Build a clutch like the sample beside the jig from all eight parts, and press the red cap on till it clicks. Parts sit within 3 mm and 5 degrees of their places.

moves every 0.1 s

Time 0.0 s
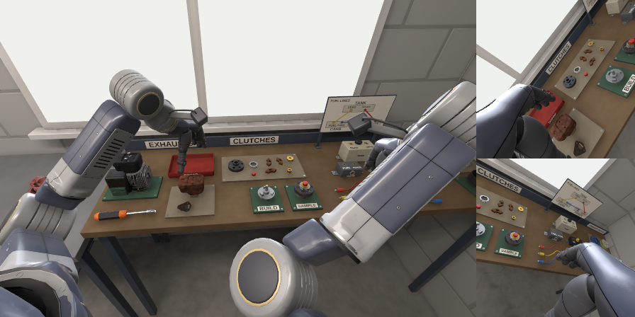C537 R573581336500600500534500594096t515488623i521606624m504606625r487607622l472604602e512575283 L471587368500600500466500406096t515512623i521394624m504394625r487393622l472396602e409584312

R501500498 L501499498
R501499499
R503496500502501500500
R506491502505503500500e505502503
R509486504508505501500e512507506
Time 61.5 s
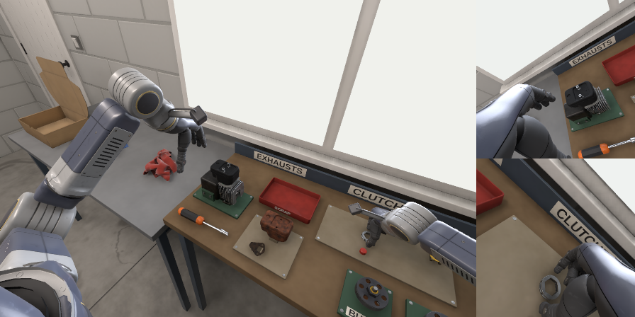C537 R601649349500600500544500590032t515514624i515579625m506543574r490540566l478539559e619580253 L470586368500600500466500406096t515512623i521394624m504394625r487393622l472396602e408584312

R500500499
Rt500506500i500495500
Rt500504500i500495500
Rt500504500
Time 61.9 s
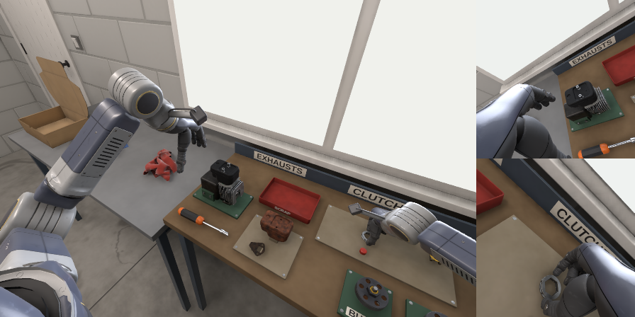C537 R601649349500600500544500590022t515521624i515573625m506543574r490540566l478539559e619580253 L470586368500600500466500406096t515512623i521394624m504394625r487393622l472396602e408584312

Ri500496500
Rt500499500i500496500
R500498499t501503499
R500494499t501506499i501495499m500500497r500500497l501500498
R499488498i501497499
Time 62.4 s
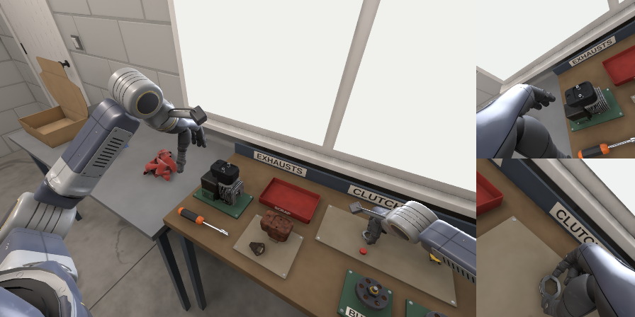C537 R601648349500600500544500590020t515522624i515571625m507544572r490540564l479539559e619579253 L470586368500600500466500406096t515512623i521394624m504394625r487393622l472396602e408584312

R498481496t500507499i501495499m500500497r500500497l501500497
R497474492m500500497r500500497e505486496
R493471483i500494499m500500497r500500497l500500498e508483490
R487472472500501500500t500505499m500500497l500500498e509485485
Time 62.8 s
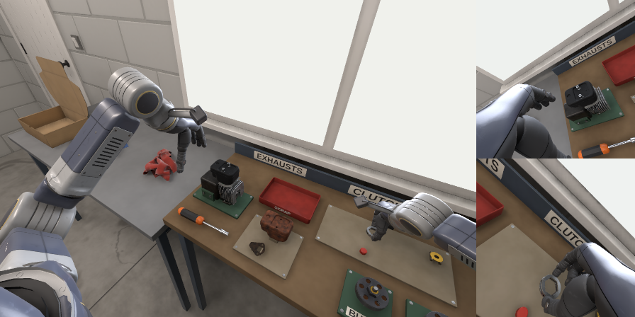C537 R599637343500600500545500590020t515523624i515571625m507544569r490540561l479539556e622573250 L470586368500600500466500406096t515512623i521394624m504394625r487393622l472396602e408583312

R483478463500502500500e509491480
R481483458500502500500m500501498r500501499l500501498e509493477
R479489456e507494479
R478494455500501500500e506498479
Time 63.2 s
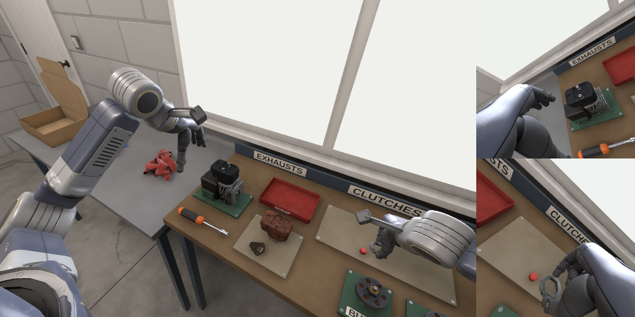C537 R590630326500600501547499588020t515523624i515571625m507544566r490541560l479540554e626570241 L470586368500600500466500406096t515512623i521394624m504394625r487393622l472396602e408583313

R479498456499502500500r499501499e504500483
R480501458499502500500e503502485
R483504464e502504487
R486508471500501500500
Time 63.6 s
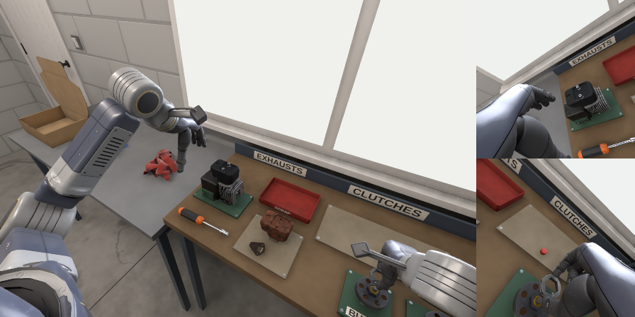C537 R582631309501600501549499587020t515523624i515571625m507545566r490541559l478541553e627571233 L470586368500600500466500406096t515512623i521394624m504394625r487393622l472396602e409583313

R491511483
R496511493499501501500
R499507497
R500502499
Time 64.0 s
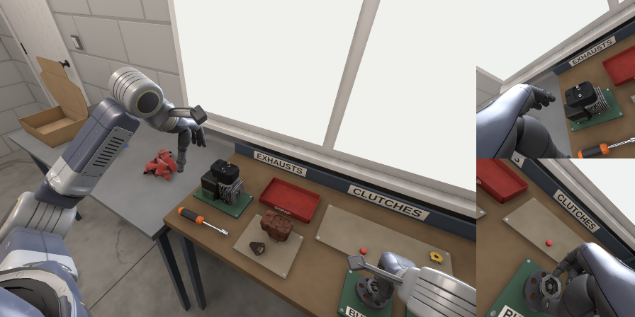C537 R581635306500600500550500587020t515523624i515571625m507545566r490541559l478541553e627574231 L470586368500600500466500406096t515512623i521394624m504394625r487393622l472396602e409583313

R500500499
hold
hold
R500500499500500499500
R500502500500501499500
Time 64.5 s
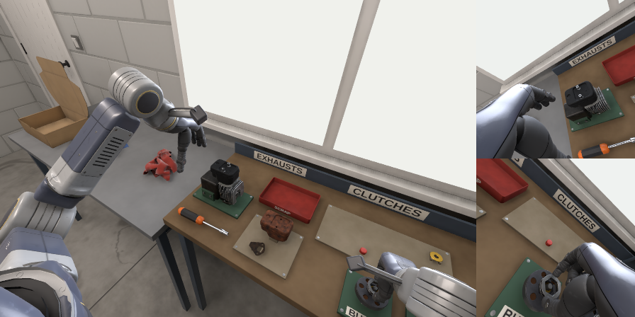C537 R581635306501600500550500587020t515523624i515571625m507545566r490541559l478541553e627574232 L470586368500600500466500406096t515512623i521394624m504394625r487393622l472396602e409583313

R500503500
R500504499
R500504499
R500504499
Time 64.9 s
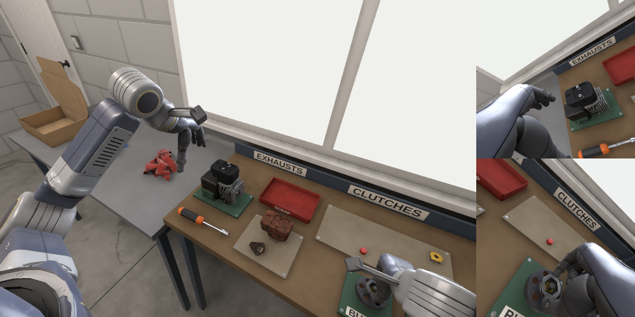C537 R581637306501600500551500586020t515523624i515571625m507545566r490541559l478541553e627575232 L470586368500600500466500406096t515512623i521394624m504394625r487393622l472396602e409583313

R500505499
R500505499
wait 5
R499501499
hold
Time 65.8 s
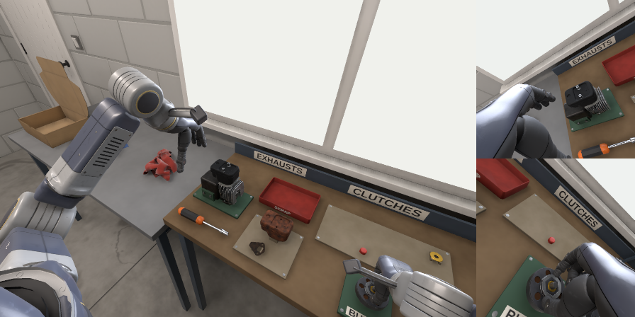C537 R581639306501600500551500586020t515523624i515571625m507545566r490541559l478541553e627577232 L470586368500600500466500406096t515512623i521394624m504394625r487393622l472396602e409583313

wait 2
Rt500501501i500500501
Rt500492502i500510502m500499502r500500501
Rt500479502i499525501m500499505r500500502l500500502
Rt500473500i500529499m500499507r500500504l501499504
Rt501474497i501521497m500500506r500500504l500499503
